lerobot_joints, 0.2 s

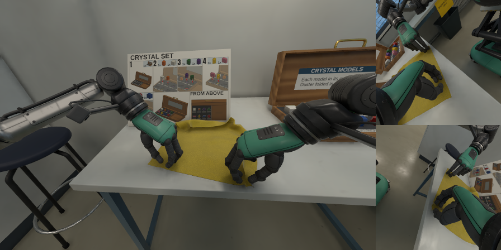R joints 107 60 -65 121 107 -71 -18, 486 -96 14, 1 1 -100, 20 98 1, 10, tips 17 40 120, 23 65 124, 6 64 123, -10 40 62, -21 39 55. L joints 113 51 -72 100 120 -83 -51, 528 111 14, -1 0 -100, 23 97 0, 9, tips 17 -40 120, 23 -65 124, 6 -63 122, -10 -40 62, -21 -40 56. Torso joints 44. Base. Head 6 5. Camera 293 10 266, 85 10 -51, 9 -99 -5
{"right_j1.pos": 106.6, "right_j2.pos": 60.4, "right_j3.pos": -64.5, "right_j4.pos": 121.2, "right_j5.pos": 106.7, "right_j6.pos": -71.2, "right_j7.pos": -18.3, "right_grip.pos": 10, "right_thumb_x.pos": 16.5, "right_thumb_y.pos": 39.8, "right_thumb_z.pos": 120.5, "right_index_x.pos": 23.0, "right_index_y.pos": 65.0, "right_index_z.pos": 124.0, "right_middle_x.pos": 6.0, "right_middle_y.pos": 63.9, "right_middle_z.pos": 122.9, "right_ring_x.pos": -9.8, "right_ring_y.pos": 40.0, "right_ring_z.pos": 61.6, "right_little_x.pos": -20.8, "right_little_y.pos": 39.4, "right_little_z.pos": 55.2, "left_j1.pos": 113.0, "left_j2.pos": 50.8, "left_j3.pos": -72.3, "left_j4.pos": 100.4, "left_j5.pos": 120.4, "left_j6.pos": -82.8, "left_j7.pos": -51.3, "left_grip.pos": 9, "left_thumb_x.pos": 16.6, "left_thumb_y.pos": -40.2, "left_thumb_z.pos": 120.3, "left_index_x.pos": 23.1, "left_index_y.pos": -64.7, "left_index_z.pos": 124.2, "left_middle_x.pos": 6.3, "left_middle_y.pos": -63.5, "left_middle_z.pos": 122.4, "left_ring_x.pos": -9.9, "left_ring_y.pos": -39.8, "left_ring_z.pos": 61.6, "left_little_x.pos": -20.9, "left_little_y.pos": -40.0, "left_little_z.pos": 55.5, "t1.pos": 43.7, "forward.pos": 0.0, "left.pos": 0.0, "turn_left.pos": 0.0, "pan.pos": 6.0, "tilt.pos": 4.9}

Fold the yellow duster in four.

{"right_j1.pos": 106.6, "right_j2.pos": 60.5, "right_j3.pos": -64.4, "right_j4.pos": 121.2, "right_j5.pos": 106.7, "right_j6.pos": -71.3, "right_j7.pos": -18.3, "right_grip.pos": 0, "right_thumb_x.pos": 16.3, "right_thumb_y.pos": 43.4, "right_thumb_z.pos": 119.8, "right_index_x.pos": 22.4, "right_index_y.pos": 58.5, "right_index_z.pos": 123.0, "right_middle_x.pos": 5.9, "right_middle_y.pos": 58.8, "right_middle_z.pos": 122.4, "right_ring_x.pos": -9.8, "right_ring_y.pos": 40.0, "right_ring_z.pos": 58.7, "right_little_x.pos": -20.5, "right_little_y.pos": 39.5, "right_little_z.pos": 54.1, "left_j1.pos": 113.0, "left_j2.pos": 50.8, "left_j3.pos": -72.2, "left_j4.pos": 100.4, "left_j5.pos": 120.2, "left_j6.pos": -82.9, "left_j7.pos": -51.2, "left_grip.pos": 23, "left_thumb_x.pos": 15.4, "left_thumb_y.pos": -28.2, "left_thumb_z.pos": 124.4, "left_index_x.pos": 24.0, "left_index_y.pos": -66.7, "left_index_z.pos": 125.1, "left_middle_x.pos": 6.3, "left_middle_y.pos": -67.0, "left_middle_z.pos": 125.4, "left_ring_x.pos": -9.9, "left_ring_y.pos": -39.8, "left_ring_z.pos": 66.1, "left_little_x.pos": -21.1, "left_little_y.pos": -38.6, "left_little_z.pos": 60.0, "t1.pos": 43.5, "forward.pos": 0.0, "left.pos": -0.2, "turn_left.pos": 0.0, "pan.pos": 6.0, "tilt.pos": 4.9}
